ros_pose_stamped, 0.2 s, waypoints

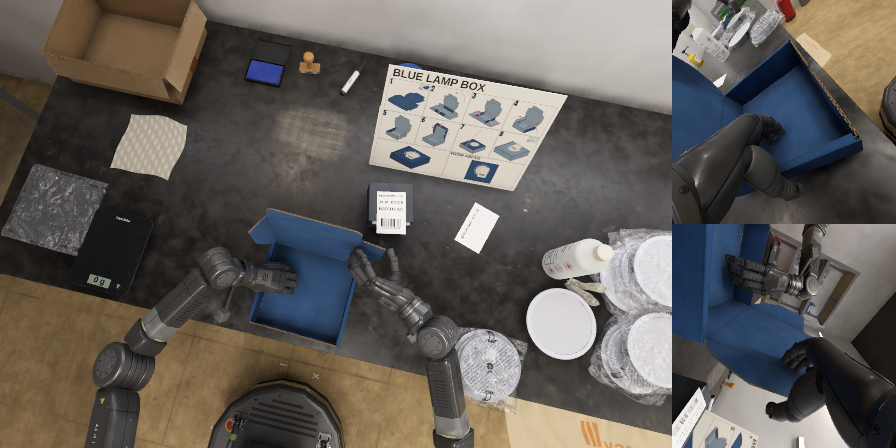R 701 -158 202, 92 30 -26, -28 95 14, 64, tips 15 7 124, 21 85 125, 4 86 125, -12 88 122, -27 87 110. L 590 76 20, 0 8 -100, -9 99 8, 78, tips 15 -1 125, 21 -96 125, 4 -91 125, -12 -93 122, -27 -95 107. Base. Camera 543 -104 1113, 22 5 -97, 22 -98 0
right_pose: {position: {x: 0.7013, y: -0.1582, z: 0.2022}, orientation: {x: -0.071, y: 0.790, z: 0.139, w: 0.592}}
right_gripper: {position: 0.0636}
right_thumb: {thumb_x: 0.0151, thumb_y: 0.0070, thumb_z: 0.1244}
right_index: {index_x: 0.0209, index_y: 0.0852, index_z: 0.1254}
right_middle: {middle_x: 0.0039, middle_y: 0.0862, middle_z: 0.1251}
right_ring: {ring_x: -0.0120, ring_y: 0.0878, ring_z: 0.1217}
right_little: {little_x: -0.0266, little_y: 0.0874, little_z: 0.1097}
left_pose: {position: {x: 0.5897, y: 0.0760, z: 0.0202}, orientation: {x: -0.046, y: 0.998, z: 0.039, w: 0.003}}
left_gripper: {position: 0.0785}
left_thumb: {thumb_x: 0.0146, thumb_y: -0.0005, thumb_z: 0.1248}
left_index: {index_x: 0.0213, index_y: -0.0964, index_z: 0.1248}
left_middle: {middle_x: 0.0042, middle_y: -0.0915, middle_z: 0.1247}
left_ring: {ring_x: -0.0123, ring_y: -0.0935, ring_z: 0.1217}
left_little: {little_x: -0.0274, little_y: -0.0951, little_z: 0.1068}
base: {forward: 0.0000, left: 0.0000, turn_left: 0.000}

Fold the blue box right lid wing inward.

right_pose: {position: {x: 0.6982, y: -0.1432, z: 0.2011}, orientation: {x: -0.037, y: 0.793, z: 0.111, w: 0.597}}
right_gripper: {position: 0.0650}
right_thumb: {thumb_x: 0.0151, thumb_y: 0.0063, thumb_z: 0.1246}
right_index: {index_x: 0.0209, index_y: 0.0864, index_z: 0.1254}
right_middle: {middle_x: 0.0041, middle_y: 0.0871, middle_z: 0.1251}
right_ring: {ring_x: -0.0121, ring_y: 0.0876, ring_z: 0.1217}
right_little: {little_x: -0.0272, little_y: 0.0894, little_z: 0.1090}
left_pose: {position: {x: 0.5892, y: 0.0773, z: 0.0112}, orientation: {x: -0.047, y: 0.997, z: 0.053, w: -0.001}}
left_gripper: {position: 0.0821}
left_thumb: {thumb_x: 0.0147, thumb_y: -0.0011, thumb_z: 0.1248}
left_index: {index_x: 0.0213, index_y: -0.0938, index_z: 0.1254}
left_middle: {middle_x: 0.0023, middle_y: -0.1009, middle_z: 0.1259}
left_ring: {ring_x: -0.0122, ring_y: -0.0931, ring_z: 0.1217}
left_little: {little_x: -0.0272, little_y: -0.0943, little_z: 0.1073}
base: {forward: 0.0000, left: 0.0001, turn_left: 0.000}
